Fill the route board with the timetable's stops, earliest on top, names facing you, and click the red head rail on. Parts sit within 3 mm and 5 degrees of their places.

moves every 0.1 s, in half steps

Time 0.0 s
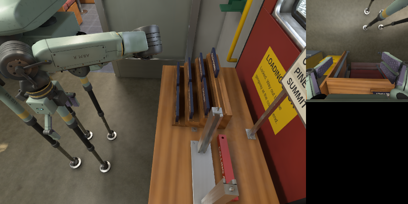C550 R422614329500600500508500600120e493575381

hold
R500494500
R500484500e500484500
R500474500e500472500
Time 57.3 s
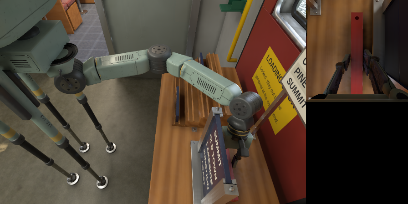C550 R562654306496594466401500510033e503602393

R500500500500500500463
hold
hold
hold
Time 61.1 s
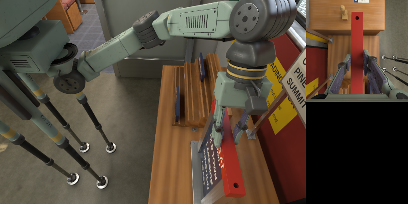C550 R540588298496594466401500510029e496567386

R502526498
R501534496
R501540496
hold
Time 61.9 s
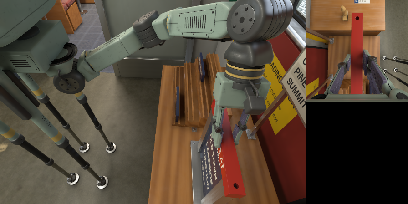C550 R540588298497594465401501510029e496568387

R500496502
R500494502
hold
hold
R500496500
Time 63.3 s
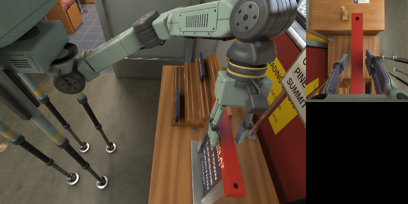C550 R540586298496594466401500511049e495567386

R488440521
R480436541
R464452565
R450472582
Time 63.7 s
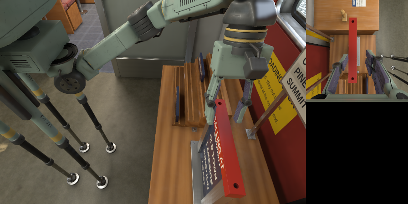C550 R535573306497594466401500511048e492561391

R443486589
R445494587
R455500569
R469502545
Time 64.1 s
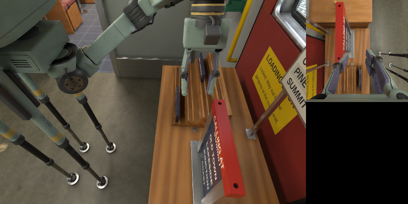C550 R524571324497594465401501510048e485561411

R482502522
hold
R500500500
hold
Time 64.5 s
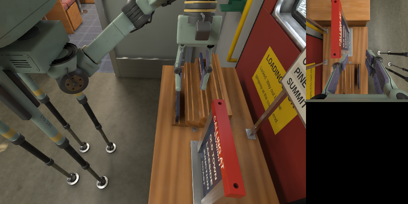C550 R521571327497594465401500511048e484562414

hold
hold
hold
hold
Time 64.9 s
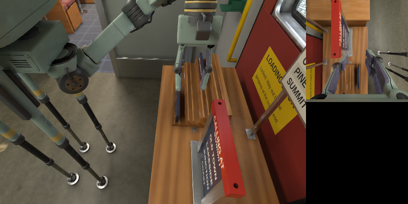C550 R521571327496594466401500511048e484562414

hold
hold
hold
hold
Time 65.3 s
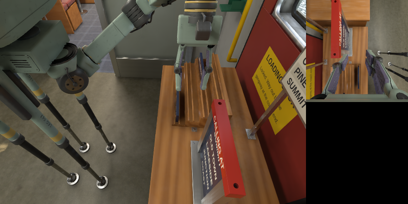C550 R521571327496594466401500511048e484562414

done
